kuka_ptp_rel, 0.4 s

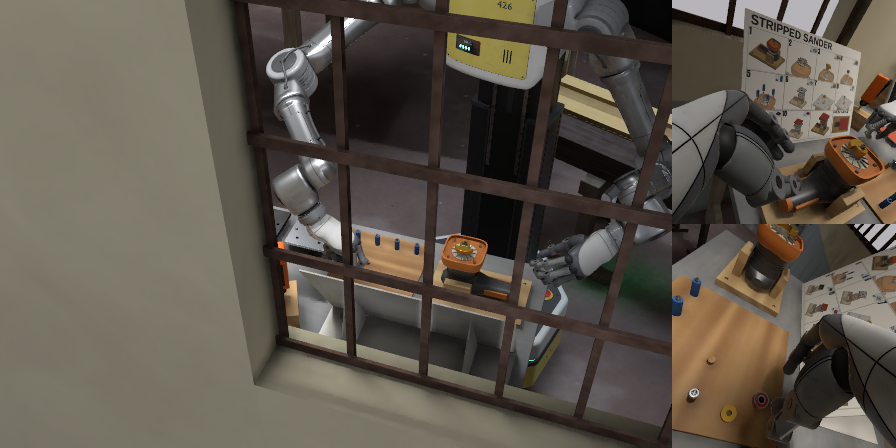R joints 59 33 -63 77 96 -57 -50, 670 -47 56, 0 2 -100, -5 100 2, 18, tips 16 27 122, 18 74 124, 7 47 80, -11 43 71. L joints -8 31 19 122 77 -69 28, 495 344 147, 7 -82 -57, -100 -8 0, 27, tips 15 -29 134, 24 -72 136, 6 -72 135, -11 -73 131. Torso joints 812. Base. Camera 1701 729 1358, -59 -45 -67, -58 81 -4

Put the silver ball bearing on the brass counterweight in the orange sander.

R: PTP_REL {A1 -0.06, A2 -0.89, A3 0.45, A4 -2.05, A5 1.27, A6 -1.18, A7 -2.96}
R: GRIP(17.6)
L: GRIP(26.8)
